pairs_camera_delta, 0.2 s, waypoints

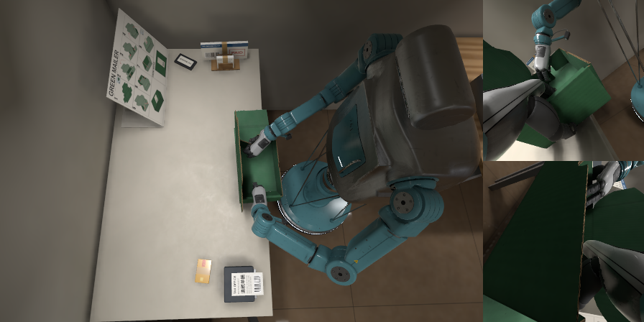R 20 -59 1278, -58 -3 81, -48 82 -31, 0, tips 13 35 106, 22 48 106, 6 48 65. L 70 152 1213, -5 19 98, 11 98 -18, 37, tips 16 -23 123, 21 -73 125, 4 -77 124. Base. Camera 1218, 3 -32 -95

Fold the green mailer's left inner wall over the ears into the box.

R: position x=+3 y=+3 z=+9 rotation rx=+0.0 ry=+0.3 rz=-0.3 thumb thumb_x=+5 thumb_y=+9 thumb_z=-5 index index_x=-2 index_y=-4 index_z=-3 middle middle_x=+0 middle_y=-2 middle_z=-1 | L: position x=+0 y=+1 z=+0 rotation rx=+0.6 ry=+0.1 rz=+0.0 grip=-23 thumb thumb_x=+1 thumb_y=-17 thumb_z=-3 index index_x=+0 index_y=+10 index_z=-1 middle middle_x=+0 middle_y=+5 middle_z=+0 | base forward=+0 left=+0 turn_left=+0.0
